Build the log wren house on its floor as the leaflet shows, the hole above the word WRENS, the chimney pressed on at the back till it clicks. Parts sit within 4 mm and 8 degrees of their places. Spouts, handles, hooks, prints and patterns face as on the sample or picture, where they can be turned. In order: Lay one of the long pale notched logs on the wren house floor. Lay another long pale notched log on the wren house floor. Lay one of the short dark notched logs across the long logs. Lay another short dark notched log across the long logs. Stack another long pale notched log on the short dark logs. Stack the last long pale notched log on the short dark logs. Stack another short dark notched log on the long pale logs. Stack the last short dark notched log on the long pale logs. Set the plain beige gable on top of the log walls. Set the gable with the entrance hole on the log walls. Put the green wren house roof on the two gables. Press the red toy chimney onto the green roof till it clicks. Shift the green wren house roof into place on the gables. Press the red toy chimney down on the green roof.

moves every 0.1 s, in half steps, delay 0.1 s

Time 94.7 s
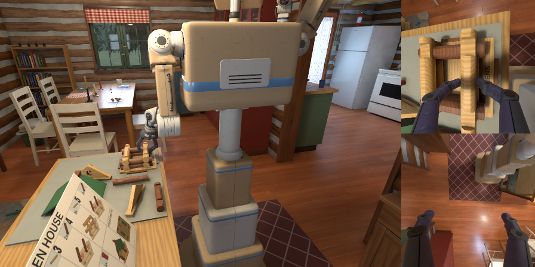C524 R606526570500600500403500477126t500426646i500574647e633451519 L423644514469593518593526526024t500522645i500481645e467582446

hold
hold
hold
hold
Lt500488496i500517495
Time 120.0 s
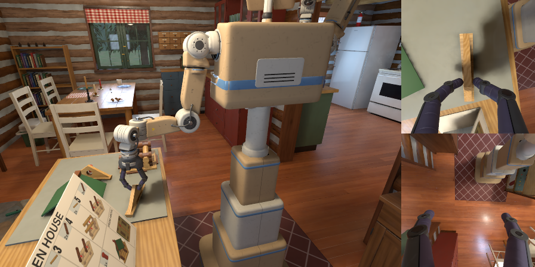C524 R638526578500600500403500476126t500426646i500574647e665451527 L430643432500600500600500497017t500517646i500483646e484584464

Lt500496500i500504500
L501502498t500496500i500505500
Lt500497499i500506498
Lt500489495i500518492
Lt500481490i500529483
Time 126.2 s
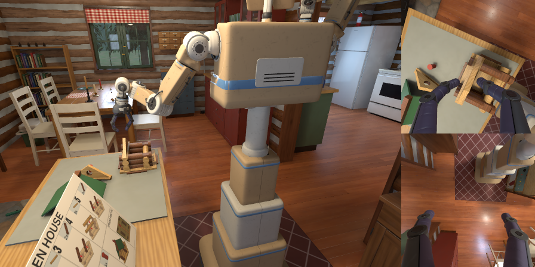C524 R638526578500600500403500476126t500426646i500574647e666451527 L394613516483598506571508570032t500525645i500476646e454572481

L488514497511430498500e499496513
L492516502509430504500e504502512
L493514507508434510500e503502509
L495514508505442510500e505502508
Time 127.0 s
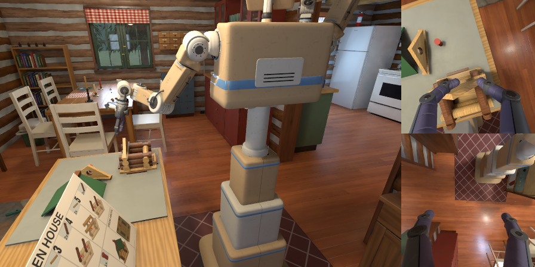C524 R638526578500600500403500476126t500426646i500574647e666451527 L390617517475597499499501600032t500525645i500476646e455572487

hold
hold
B498502500
B492506500
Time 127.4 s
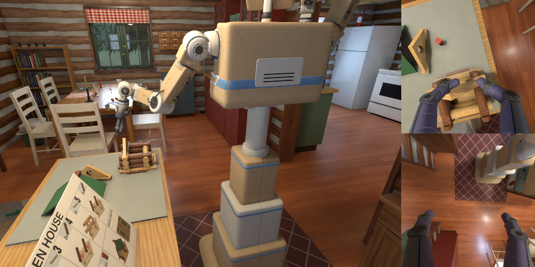C524 R638526578500600500403500476126t500426646i500574647e666451527 L390618518474597499498501600032t500525645i500476646e455572488

B484513500
B475521500
B468528500
B461532500
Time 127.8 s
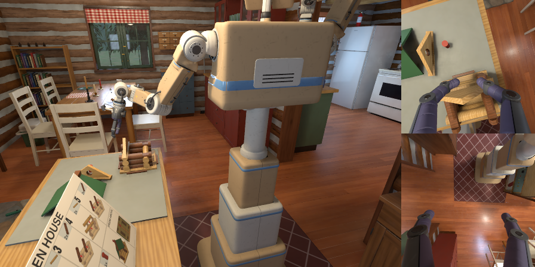C524 R634527567500600500403500476126t500426646i500574647e661451515 L385617507474596499498501600032t500525645i500476646e449572476

B459534500
B456536500
B458536500
B460534500
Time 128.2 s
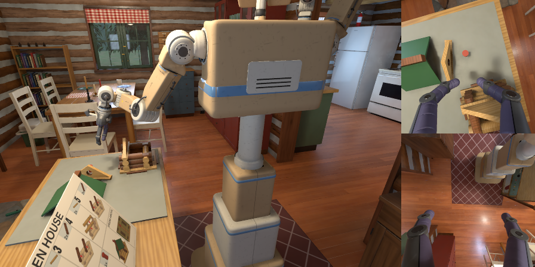C524 R623526546500600500403500476126t500426646i500574647e651451495 L374617486474597499498501600032t500525645i500476646e440572456

B465529500
B470525500
B479518500
B488511500
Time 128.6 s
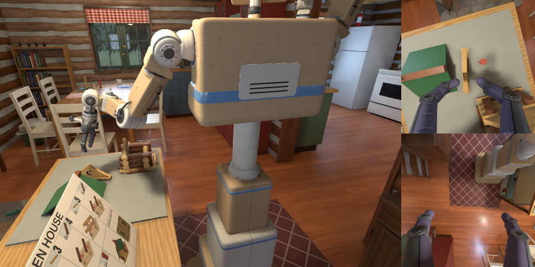C524 R616526532500600500403500476126t500426646i500574647e644451484 L367618473474597499498500600032t500525645i500476646e434572445

hold
hold
hold
hold
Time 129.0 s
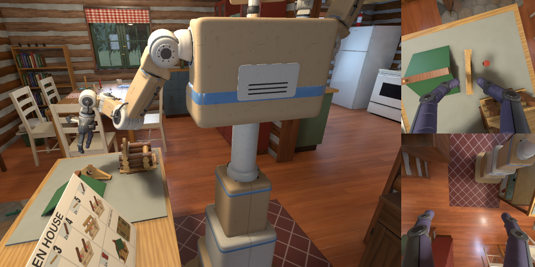C524 R615527531500600500403500476126t500426646i500574647e643451480 L367617471474597499498501600032t500525645i500476646e432572441

hold
hold
hold
hold
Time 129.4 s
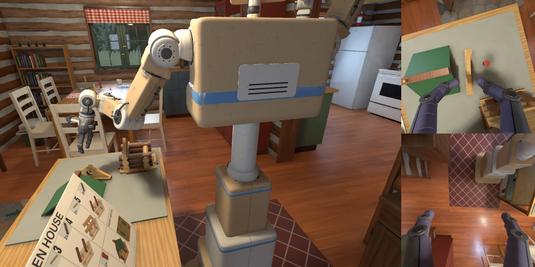C524 R615526530500600500403500476126t500426646i500574647e643451480 L366618470474597499498501600032t500525645i500476646e432572441

hold
hold
L499510497
L499520497
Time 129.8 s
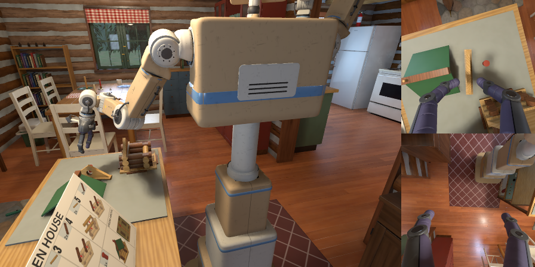C524 R615526531500600500403500476126t500426646i500574647e643451480 L366618471474597499498501600032t500525645i500476646e432572441

L498536499
L497552501
L497560501
L500560500502500501500
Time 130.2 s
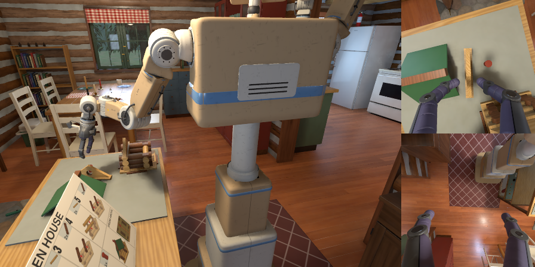C524 R615526531500600500403500476126t500426646i500574647e643451480 L366626471475597499498501600032t500525645i500476646e436573446

L500546500
L499530497
L499516497
L501506498
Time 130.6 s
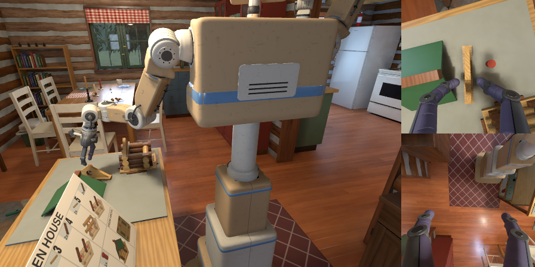C524 R615526531500600500403500476126t500426646i500574647e643451480 L366634471474597500498500600032t500525645i500476646e440573452

hold
hold
hold
L499512497t500496501i500504501
L499524497
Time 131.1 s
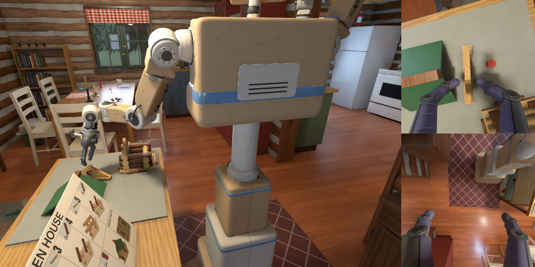C524 R615526531500600500403500476126t500426646i500574647e643451480 L366634471474597500498500600032t500525646i500476646e441574452

L501532498t500496500i500504500
L501534498t500494500i500506500
L501532498i500506500
L501524498t500495500i500505500
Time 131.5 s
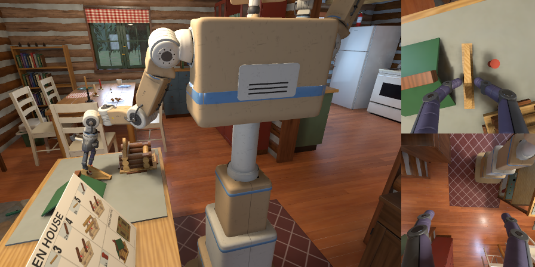C524 R615526531500600500403500476126t500426646i500574647e643451480 L366641471474597500498500600018t500517646i500483647e441573454

L501514498t500495500i500506500
Lt500495500i500506500
Lt500495500i500506500
Lt500492496i500513494
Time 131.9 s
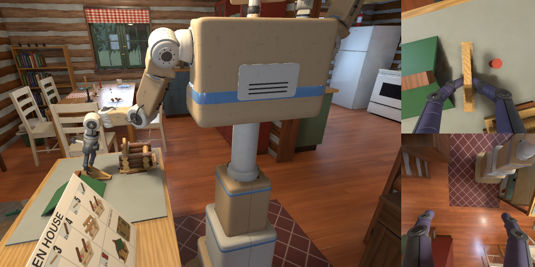C524 R615526531500600500403500476126t500426646i500574647e643451480 L366643471474597500498500600011t500514647i500486648e441573454

Lt500484491i500525486
Lt500477487i500534479
Li500532481
hold
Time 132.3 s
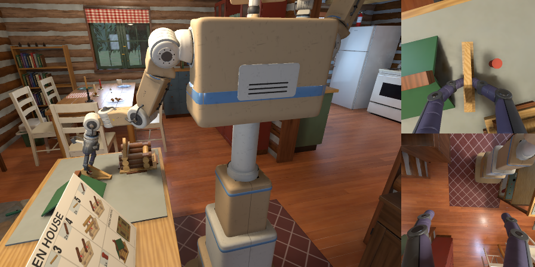C524 R615526531500600500403500476126t500426646i500574647e643451480 L366643471474597500498500600007t500512645i500488646e441573454

hold
L501490498i500532480
L503476499500502500500
L512464508500510500500
L525454521499520502500
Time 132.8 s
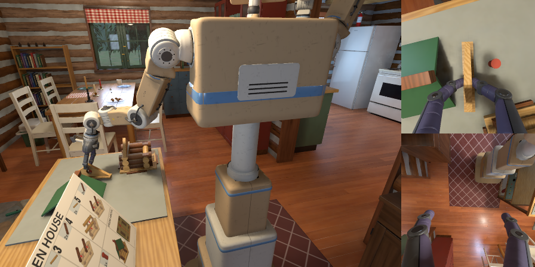C524 R615526531500600500403500476126t500426646i500574647e643451480 L366640471474597500499500600007t500512645i500488646e442573454

L542440534499532502500
L556428543499542502500
L566418549500548504500
L572414551501552506500
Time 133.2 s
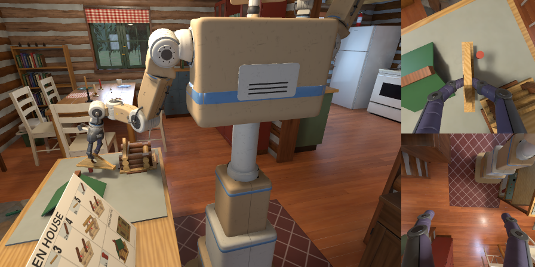C524 R615526531500600500403500476126t500426646i500574647e643451480 L373628478472596504519501598007t500512645i500488646e444577447

L578416552501554506500e456492424
L582420553502556504500e462486445
L589430557504558505500e475488472
L591444561506560506500e491494496
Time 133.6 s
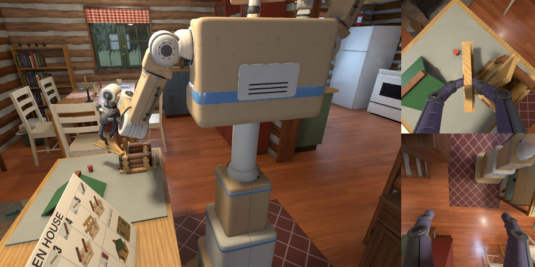C524 R615526531500600500403500476126t500426646i500574647e643451480 L388610489471594515554503584007t500512645i500488646e437576432

L597468567505562503500e514506519
L598494570504562498500e535516539
L591524566497558493500
L578550557491552492500
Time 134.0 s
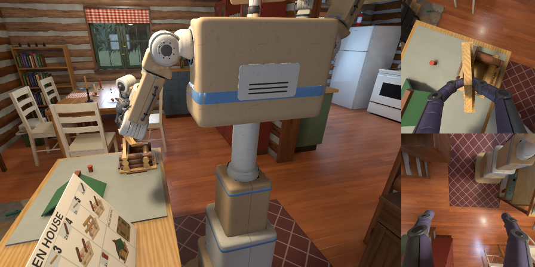C524 R615526531500600500403500476126t500426646i500574647e643451480 L410603505480593530586502551007t500512645i500488646e442578437

L560562543488542492500
L544562528488530492500
L523550512493518496500
L509536504497508498500
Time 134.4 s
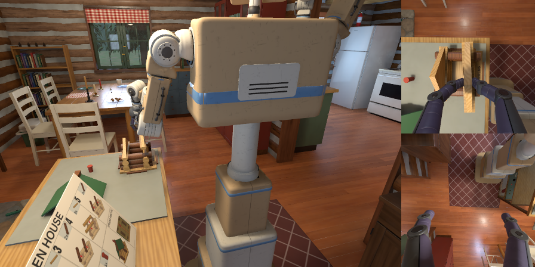C524 R616526531500600500403500476126t500426646i500574647e643451480 L421614513492596526596501528007t500512645i500488646e451580444

L501518498500502500500
hold
hold
hold
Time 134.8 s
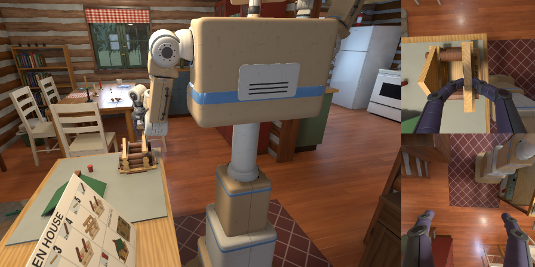C524 R616526531500600500403500476126t500426646i500574647e643451480 L423618513494597525597500524007t500512645i500488646e455581446

hold
L501510498
L499518497
L499522497502498501500
L499520497
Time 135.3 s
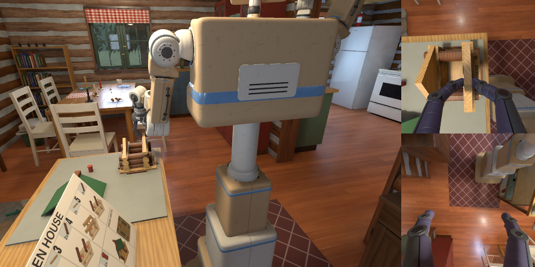C524 R616526531500600500403500476126t500426646i500574647e643451480 L423620513494597525597500524007t500512645i500488646e456581446

L501518498
L498518499
L498516499
L499516497
